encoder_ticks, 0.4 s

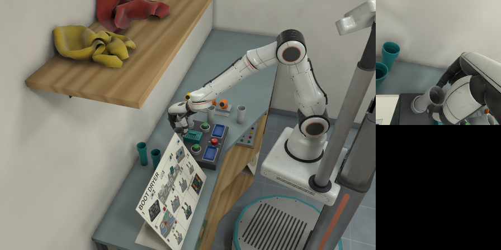R joints -25 19 117 -66 31 81, 619 185 171, 0 0 -100, 97 -25 0, 25, tips 21 34 176, 21 98 178, 9 64 90, -15 60 80, -31 59 72. Torso joints 584. Base. Camera -90 1134 1283, 42 -61 -67, -83 -55 -2
1765,2260,3375,1291,2397,2972,25,21,34,176,21,98,178,9,64,90,-15,60,80,-31,59,72,584,0,0,2048

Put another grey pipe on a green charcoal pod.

1767,2279,3380,1248,2380,3030,10,23,52,172,23,80,174,9,63,90,-15,60,80,-30,59,72,584,0,0,2048
